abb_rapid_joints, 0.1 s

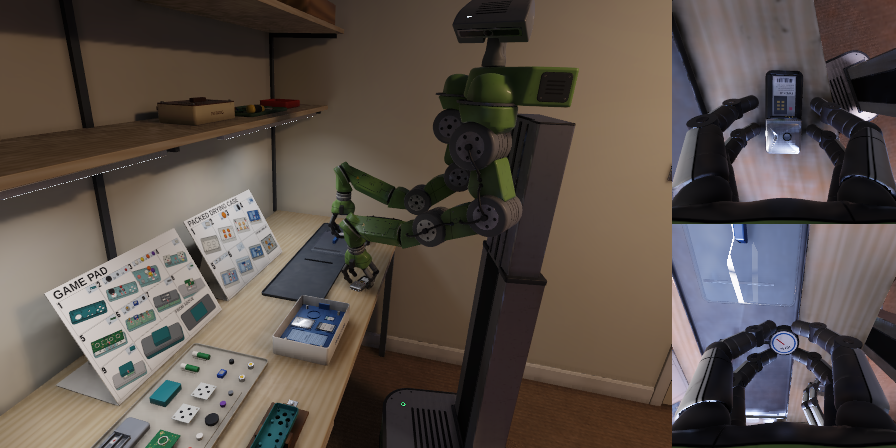R joints 20 -17 55 69 128 137 -66, 443 -328 114, 0 0 -100, -100 9 0, 16, tips 19 -15 145, 18 16 145, -18 17 145, -18 -17 145. L joints -38 -22 72 30 47 -91 36, 350 -117 22, -14 -31 -94, -91 42 0, 57, tips 18 37 146, 18 -36 146, -18 -37 147, -18 36 146. Torso joints 797. Base. Camera 328 1186 730, 9 -93 -35, -99 -11 3
T_ROB_R: MoveAbsJ [19.6,-17.1,55.1,69.1,128.4,136.6,-66.0], vmax, fine, tool0;
T_ROB_R: g_MoveTo 15.6;
T_ROB_R: Set_thumb [19.1,-15.4,144.8];
T_ROB_R: Set_index [18.4,16.1,145.0];
T_ROB_R: Set_middle [-18.4,16.5,145.1];
T_ROB_R: Set_ring [-18.4,-16.7,144.9];
T_ROB_L: MoveAbsJ [-37.8,-21.5,71.5,30.2,47.0,-90.9,35.6], vmax, fine, tool0;
T_ROB_L: g_MoveTo 57.2;
T_ROB_L: Set_thumb [18.3,36.8,146.5];
T_ROB_L: Set_index [18.4,-36.4,146.5];
T_ROB_L: Set_middle [-18.4,-36.9,146.7];
T_ROB_L: Set_ring [-18.4,36.4,146.3];
Set_torso [797.0];
Set_base [0.0,0.0,0.0];

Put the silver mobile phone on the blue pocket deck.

T_ROB_R: g_MoveTo 14.8;
T_ROB_R: Set_thumb [19.2,-15.1,144.7];
T_ROB_R: Set_index [18.4,16.5,144.9];
T_ROB_R: Set_middle [-18.4,16.5,144.8];
T_ROB_R: Set_ring [-18.4,-16.8,144.8];
T_ROB_L: MoveAbsJ [-37.7,-21.5,71.6,30.1,47.0,-91.0,35.6], vmax, fine, tool0;
T_ROB_L: g_MoveTo 50.9;
T_ROB_L: Set_thumb [18.3,31.8,146.4];
T_ROB_L: Set_index [18.4,-30.4,146.5];
T_ROB_L: Set_middle [-18.4,-30.9,146.7];
T_ROB_L: Set_ring [-18.4,31.4,146.3];
Set_base [0.0,0.1,0.0];
